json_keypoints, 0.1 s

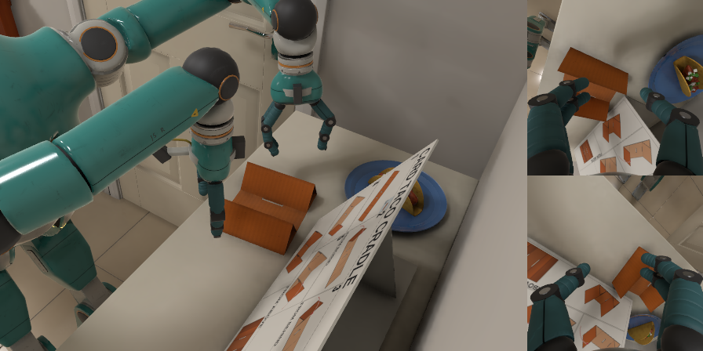R 440 137 124, 0 0 -100, -73 69 0, 72, tips 0 -45 145, 12 44 146, -12 44 146. L 448 369 109, 18 -6 -98, 80 59 11, 72, tips 0 45 146, 12 -44 147, -12 -44 147. Base. Camera 797 -266 686, -41 61 -68, 81 59 5
{"right": {"points": [440.7, 136.7, 243.7, 473.4, 105.3, 123.5, 406.8, 168.2, 123.8], "thumb": [0.0, -44.6, 145.4], "index": [11.5, 43.9, 146.2], "middle": [-11.5, 44.3, 146.4]}, "left": {"points": [426.0, 377.0, 226.7, 484.6, 396.8, 114.0, 411.4, 342.2, 103.8], "thumb": [0.0, 44.8, 145.6], "index": [11.5, -44.2, 146.6], "middle": [-11.5, -44.1, 146.6]}, "base": [0.0, 0.0, 0.000]}

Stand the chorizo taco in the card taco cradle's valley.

{"right": {"points": [443.3, 115.9, 246.6, 475.3, 83.9, 126.4, 408.7, 146.8, 126.9], "thumb": [0.0, -45.0, 145.4], "index": [11.5, 44.0, 146.1]}, "left": {"points": [426.3, 378.5, 225.8, 483.6, 399.3, 112.6, 411.6, 342.4, 103.2], "thumb": [0.0, 44.5, 145.6], "index": [11.5, -44.6, 146.4], "middle": [-11.5, -44.4, 146.6]}}
